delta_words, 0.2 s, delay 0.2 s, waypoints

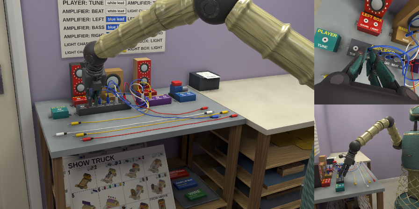R -247 435 1251, -17 88 45, 91 -3 42, 11. Base. Camera 503, 1 34 94, 100 -3 0

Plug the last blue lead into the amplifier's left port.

R down 17 tipnear 1 close 11 B500500500
